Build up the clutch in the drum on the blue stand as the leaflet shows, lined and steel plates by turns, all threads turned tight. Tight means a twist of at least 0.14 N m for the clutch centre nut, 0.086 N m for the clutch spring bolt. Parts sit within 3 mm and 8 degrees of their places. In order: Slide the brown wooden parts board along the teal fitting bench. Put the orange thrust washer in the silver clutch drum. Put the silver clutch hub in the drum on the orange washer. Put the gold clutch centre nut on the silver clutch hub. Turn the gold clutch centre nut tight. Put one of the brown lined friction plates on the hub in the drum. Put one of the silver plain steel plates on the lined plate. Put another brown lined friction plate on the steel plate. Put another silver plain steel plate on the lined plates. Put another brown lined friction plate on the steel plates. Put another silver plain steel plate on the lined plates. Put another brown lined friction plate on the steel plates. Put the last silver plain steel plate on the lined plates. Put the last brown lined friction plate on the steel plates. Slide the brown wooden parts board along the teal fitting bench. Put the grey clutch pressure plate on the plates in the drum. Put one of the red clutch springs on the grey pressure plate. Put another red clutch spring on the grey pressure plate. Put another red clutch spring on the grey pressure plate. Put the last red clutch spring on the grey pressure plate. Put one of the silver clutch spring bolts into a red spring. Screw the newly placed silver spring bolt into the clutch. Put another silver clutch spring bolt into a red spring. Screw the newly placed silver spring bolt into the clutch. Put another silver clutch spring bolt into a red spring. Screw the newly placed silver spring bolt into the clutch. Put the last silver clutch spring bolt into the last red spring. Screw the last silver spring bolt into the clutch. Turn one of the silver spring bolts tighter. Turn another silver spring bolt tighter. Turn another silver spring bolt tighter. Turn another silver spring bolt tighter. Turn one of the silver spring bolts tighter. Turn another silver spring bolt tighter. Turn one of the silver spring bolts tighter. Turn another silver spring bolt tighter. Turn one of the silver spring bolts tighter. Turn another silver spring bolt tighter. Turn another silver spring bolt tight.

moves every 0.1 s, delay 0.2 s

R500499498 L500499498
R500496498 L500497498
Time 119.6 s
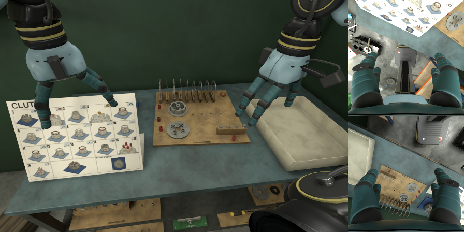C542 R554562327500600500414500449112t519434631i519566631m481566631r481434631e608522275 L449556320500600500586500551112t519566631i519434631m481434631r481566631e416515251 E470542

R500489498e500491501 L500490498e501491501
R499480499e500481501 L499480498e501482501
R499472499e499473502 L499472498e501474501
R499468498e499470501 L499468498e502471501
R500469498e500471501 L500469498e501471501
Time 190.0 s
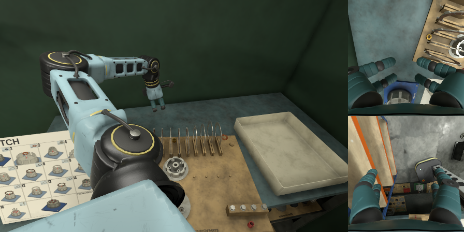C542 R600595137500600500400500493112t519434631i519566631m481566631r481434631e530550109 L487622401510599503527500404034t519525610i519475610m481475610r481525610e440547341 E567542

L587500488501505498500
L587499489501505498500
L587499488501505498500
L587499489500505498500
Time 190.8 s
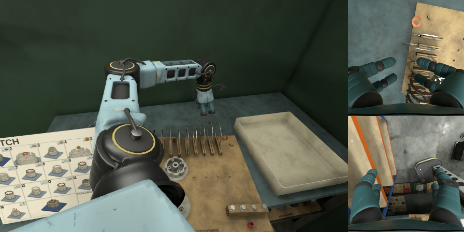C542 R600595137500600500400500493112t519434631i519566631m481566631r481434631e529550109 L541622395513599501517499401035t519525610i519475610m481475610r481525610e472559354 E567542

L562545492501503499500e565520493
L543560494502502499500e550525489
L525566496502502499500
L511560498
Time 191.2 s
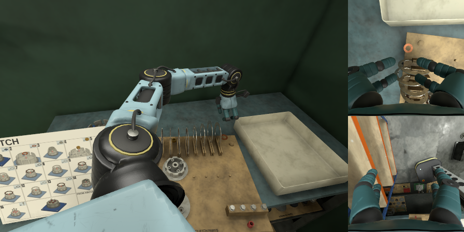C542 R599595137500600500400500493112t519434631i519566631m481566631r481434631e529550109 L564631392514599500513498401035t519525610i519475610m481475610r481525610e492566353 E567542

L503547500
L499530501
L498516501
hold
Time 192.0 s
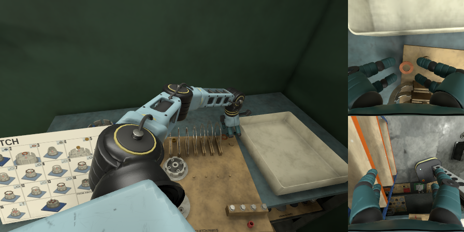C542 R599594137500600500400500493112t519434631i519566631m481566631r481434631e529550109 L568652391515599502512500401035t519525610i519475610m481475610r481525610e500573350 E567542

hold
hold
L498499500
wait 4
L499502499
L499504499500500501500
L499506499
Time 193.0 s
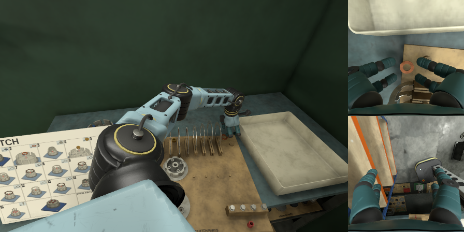C542 R599594137500600500400500493112t519434631i519566631m481566631r481434631e529550109 L568651391515599502511500401035t519525610i519475610m481475610r481525610e499573350 E567542

L499507499500500502500
L499507499500500502500
L498507499500500502500
L499507498500500502500
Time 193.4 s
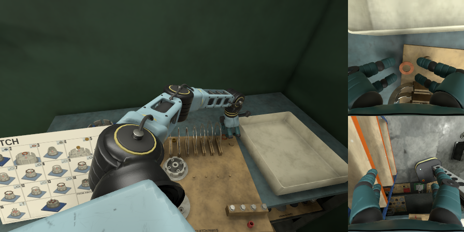C542 R599594137500600500400500493112t519434631i519566631m481566631r481434631e529550109 L568653391513599502511500401035t519525610i519475610m481475610r481525610e501574349 E567542

L498507499500500502500
L499507499
L499507499
L499507499
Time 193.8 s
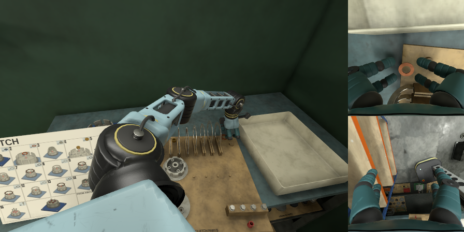C542 R599594137500600500400500493112t519434631i519566631m481566631r481434631e529550109 L568656391511599501511500401035t519525610i519475610m481475610r481525610e503575348 E567542

L499507500
L499507500
L500507500
L500507499500500500500
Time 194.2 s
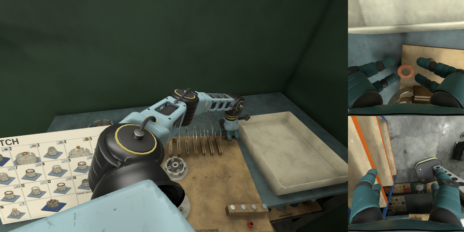C542 R599594137500600500400500493112t519434631i519566631m481566631r481434631e529550109 L568658391511599501511500401035t519525610i519475610m481475610r481525610e505576347 E567542

L499507500
L499506500
hold
L499499500
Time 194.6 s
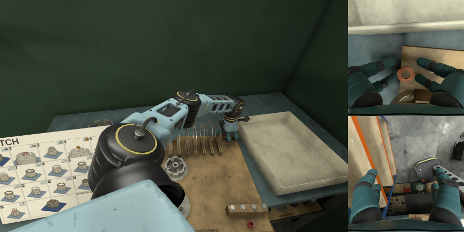C542 R599594137500600500400500493112t519434631i519566631m481566631r481434631e529550109 L568660391511599501511500401035t519525610i519475610m481475610r481525609e506578346 E567542

hold
Lr500502502
hold
hold
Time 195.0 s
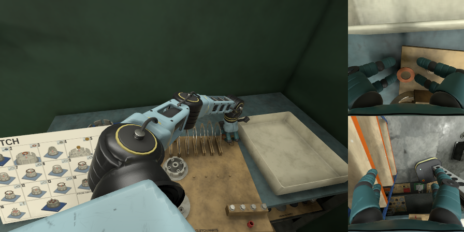C542 R599595137500600500400500493112t519434631i519566631m481566631r481434631e529550109 L568661391510599501511500401035t519525610i519475610m481475610r481525609e506578346 E567542

hold
L499500499t500496499i500504499m500504499r500496500
hold
Lt500496499i500504499m500504499
Lt500495500i500505500m500505500r500494500
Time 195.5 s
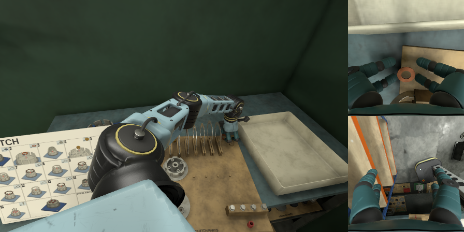C542 R599595137500600500400500493112t519434631i519566631m481566631r481434631e529550109 L568660391510599501511500401030t519523609i519477609m481477609r481523610e506578346 E567542

Lt500495500i500505500m500505500
Lt500495500i500505500m500505500r500495499
Lt500495500i500505500m500500499r500500499
Lt500495500i500505500m500500499
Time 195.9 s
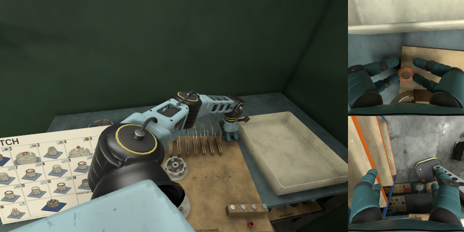C541 R599595137500600500400500493112t519434631i519566631m481566631r481434631e529550109 L568660391510599501511500401019t519517609i519482609m481479610r481521610e506577346 E567542

Lt500495500i500505500
Lt500495500i500505500
Lt500495500i500505500
Lt500495500i500505500
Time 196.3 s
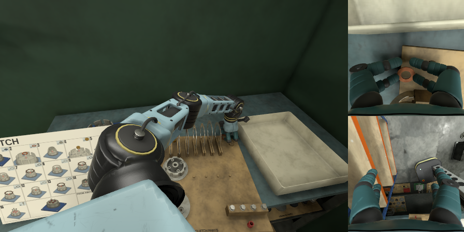C542 R599594137500600500400500493112t519434631i519566631m481566631r481434631e529550109 L568660391510599501511500401008t519512609i519487609m481479609r481521609e506578346 E567542

Lt500495500i500505500
Lt500495500i500505500
Lt500499500i500503500
Lt500500499i500501499m500503499r500497499
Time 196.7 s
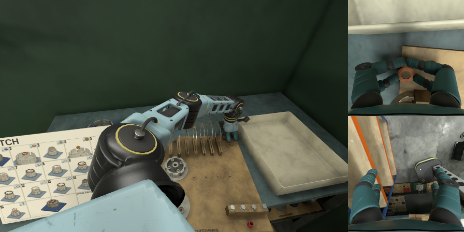C542 R599594137500600500400500493112t519434631i519566631m481566631r481434631e529550109 L568660391510599501511500401000t519506609i519492609m481479609r481521609e506578346 E567542

Li500501498
Lt500498499i500502498m500504499r500496499
Lt500498499m500504498
hold
Lr500496498
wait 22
Lt500499499
hold
hold
hold
hold
hold
hold
hold
hold
hold
Lt500500499
L499498500i500501499
L499496500
L499492500t500499500
L499489499
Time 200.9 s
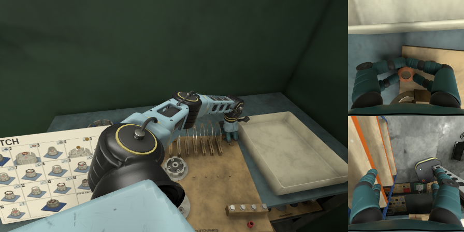C542 R599595137500600500400500493112t519434631i519566631m481566631r481434631e529550109 L568660391510599501511500401000t519506608i519493609m481479610r481521609e506577346 E567542

L499487499
L499487500t500498499i500502499
L499487500
L499487500
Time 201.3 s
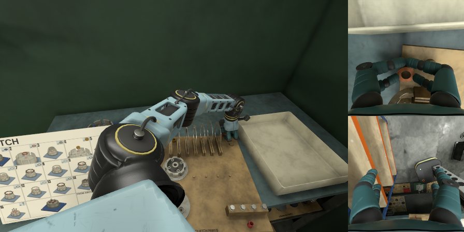C542 R599594137500600500400500493112t519434631i519566631m481566631r481434631e529550109 L568657391510599501511500401000t519506609i519493609m481479610r481521609e504576348 E567542

L499488499
L499492499
hold
hold
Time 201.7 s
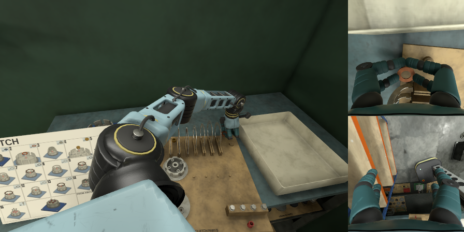C542 R599594137500600500400500493112t519434631i519566631m481566631r481434631e529550109 L568653391511599501511500401000t519506608i519493609m481479610r481521609e502574349 E567542

Lt500499499
hold
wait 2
L499487500
L499474500i500501499
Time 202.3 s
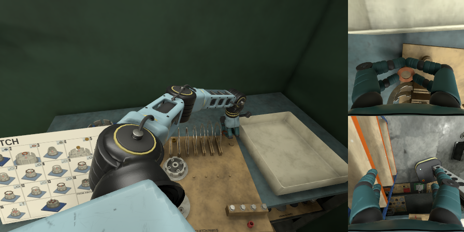C542 R599594137500600500400500493112t519434631i519566631m481566631r481434631e529550109 L568653391511599501511500401000t519506608i519493609m481479610r481521609e502574349 E567542

L498457500
L497446499
L492438500499499500500
L485437500499497500500
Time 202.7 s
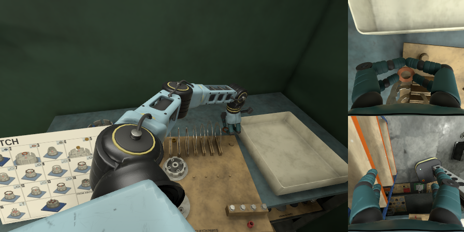C542 R599594137500600500400499493112t519434631i519566631m481566631r481434631e529550109 L568643391511599502511500401000t519506608i519492609m481479609r481521609e498570351 E567542

L473442501499494501500
L462450502499492501500
L450462504499489501500
L441474505499488501500m500501500r500499500
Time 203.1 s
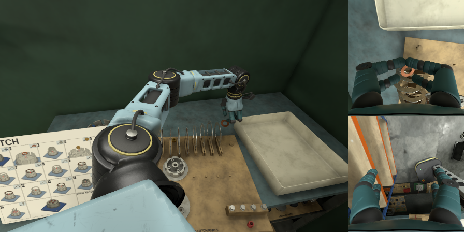C542 R599595137499600500400499493112t519434631i519566631m481566631r481434631e529550109 L562625391511599502516500401000t519506608i519492608m481483608r481518608e488563354 E567542

L436485506499487501500t500499501i500503501m500504502r500496502
L433492506499486501500
L433497507499486501500m500504501r500496501
L432499507499485501500m500505500r500495500
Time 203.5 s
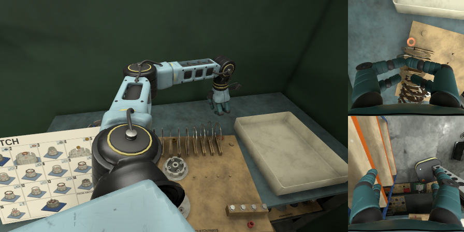C542 R599594137500600500400500493112t519434631i519566631m481566631r481434631e529550109 L544618393510599503529500404000t519506609i519493610m481485609r481515609e471558354 E567542

L432500507499485501500m500505500r500495500
L432500506499485501500m500505500r500495500
L432499505499486501500m500505500r500495500
L432499505499486501500t500499499m500505500r500495500e459486479
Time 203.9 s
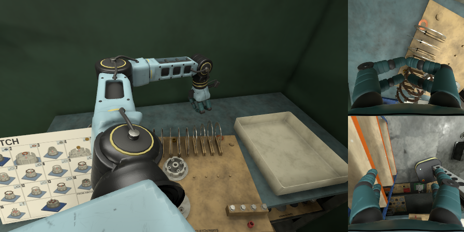C542 R600594137500600500400500493112t519434631i519566631m481566631r481434631e529550109 L523618395509600504544500410000t519506610i519493611m481490609r481510609e456553350 E567542

L432499504499486501500i500502498m500501500r500499500e461488477
L433499504499485500500t500498498i500504497m500501498r500499498
L433500503499485500500m500501498r500499498
L433500502500485500500
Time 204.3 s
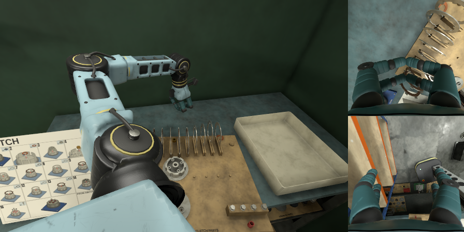C542 R600594137500600500400500493112t519434631i519566631m481566631r481434631e530550109 L503618397508600505557500418000t519506610i519493610m481493609r481507609e443548343 E567542

L433500501500486501500
L433499500500486501500i500503497e473490473
L432499499500486501500e475493473
L433499498500486500500e476494472
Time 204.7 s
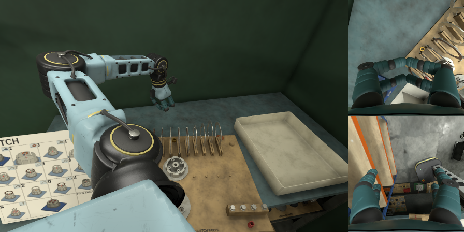C542 R600594137500600500400500493112t519434631i519566631m481566631r481434631e530550109 L479618398507600506570500429000t519506609i519494610m481493608r481507608e434545335 E567542

L433500498500486500500i500502498e479494473
L433500497500485501500t500499498e481496474
L433500496500485501500
L433500496500485501500t500499499
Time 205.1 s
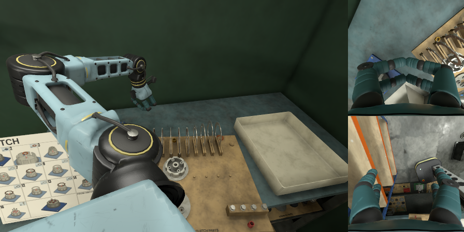C542 R600594137500600500400500493112t519434631i519566631m481566631r481434631e530550109 L461618397506600507579499439000t519506609i519493609m481493608r481507608e427543327 E567542

L433500495500486500500t500499499
L433500495500486500500
L433499496501486500500
L433501496501486500500t500499499e491507486
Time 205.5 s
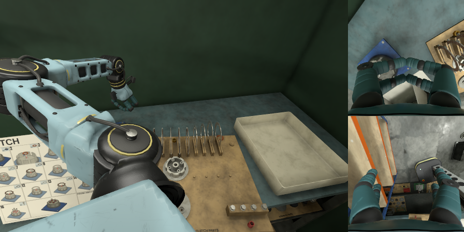C542 R600594137500600500400500493112t519434631i519566631m481566631r481434631e530550109 L441618396505600508588499452000t519506609i519494609m481493608r481507608e423543320 E567542

L435507497501486501500i500502498
L439516497500487501500
L450531498500489501500
L463543499500492500500
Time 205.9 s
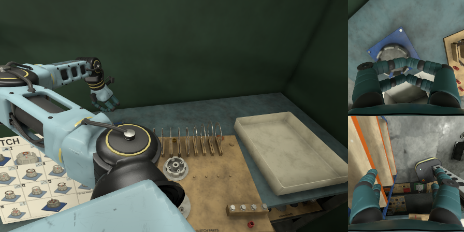C541 R600594137500600500400500493112t519434631i519566631m481566631r481434631e530550109 L420620395504599509594499466000t519506608i519494609m481493608r481507608e421545316 E567542

L478546499501495501500i500501499
L489541500t500500499
L497528500
hold
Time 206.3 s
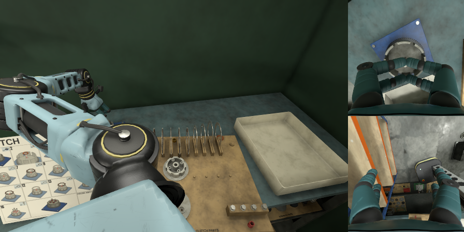C542 R600594137500600500400500493112t519434631i519566631m481566631r481434631e530550109 L411633394504599510596499473000t519506608i519493609m481493608r481507608e421552318 E567542

Lt500499500
hold
hold
Li500502499
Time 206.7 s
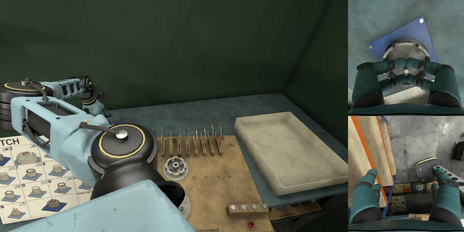C542 R600594137500600500400500493112t519434631i519566631m481566631r481434631e530550109 L411637395503599510596500473000t519507609i519493608m481493608r481507608e421554319 E567542

hold
hold
hold
L501500499
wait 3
L502488500
L507477500500501500500t500504500i500496500m500496500r500504500
L525470500499505500500t500514501i500486501m500488501r500512501e498484495
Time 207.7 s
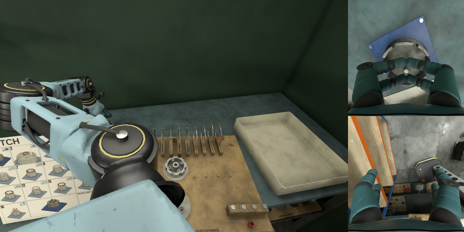C542 R600594137500600500400500493112t519434631i519566631m481566631r481434631e530550109 L411636394503599510596500473000t519507609i519494609m481493608r481507608e421553319 E567542

L545471501499509501500t500520501i500480501m500482501r500517501e500481497
L566480502499514501500i500482501r500515501e503484503
L579489503499516501500i500489500e507487510
L587496504499518501500t500503500i500496500e511493518
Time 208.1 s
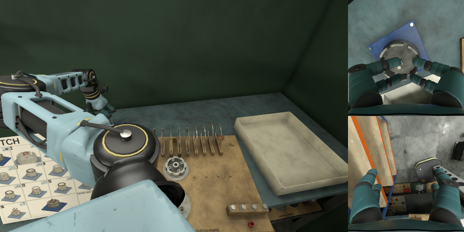C541 R600594137500600500400500493112t519434631i519566631m481566631r481434631e530550109 L422628395502600509594501466030t519524610i519478610m481479609r481521609e421547318 E567542

L589499504498519501500t500501500
L590499504498519501500
L590500503498519501500
L590500502499519501500e525505533
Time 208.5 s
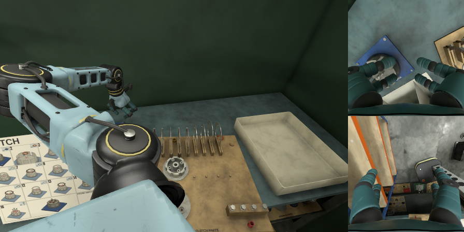C542 R600594137500600500400500493112t519434631i519566631m481566631r481434631e530550109 L452627397502600507584502446035t519525610i519474610m481475609r481525610e425545324 E567542

L591500501499519500500t500499500i500501500e529510535
L590500500499519500500t500499500i500501500
L590499499499519500500t499500500i500501500
L589499497499519501500t500501500i500499500
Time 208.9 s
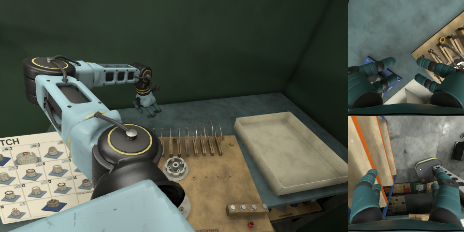C542 R600594137500600500400500493112t519434631i519566631m481566631r481434631e530550109 L476627397502600506573502432034t519525610i519475610m481475609r481525610e433547335 E567542

L589500495499519500500t500501500i500499500
L589500493499519500500
L589500492499519500500
L589499491499519500500
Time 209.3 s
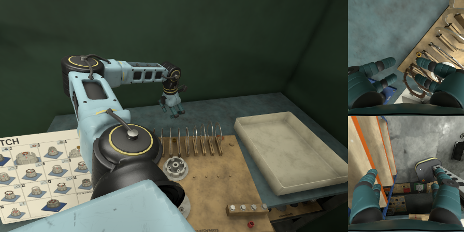C542 R600594137500600500400500493112t519434631i519566631m481566631r481434631e529550109 L503627396502600504558502418035t518525610i519474610m481475609r481525610e447551346 E567542

L589499490499519500500
L588499489499518500500
L588499488500518500500e572515512
L588499489500519500500
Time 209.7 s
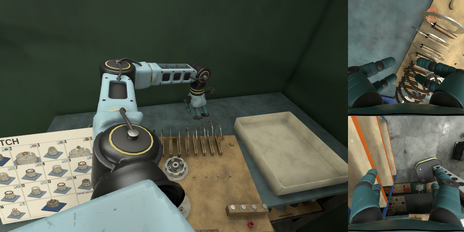C542 R600594137500600500400500493112t519434631i519566631m481566631r481434631e529550109 L531627394502600501540500408035t518525610i519474610m481475609r481525610e466557353 E567542

L585502490500518500500
L571517493500515499500
L552535494501512499500
L528551497501507499500
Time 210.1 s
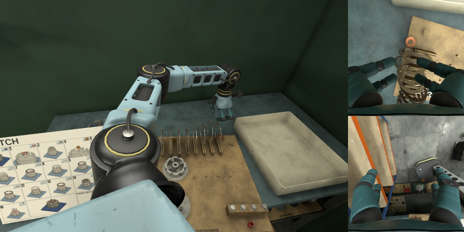C542 R599594137500600500400500493112t519434631i519566631m481566631r481434631e529550109 L557628391501600499522499402035t518525610i519474610m481475609r481525610e490561354 E567542

L510557499
L498552500
L494543501
L494528501
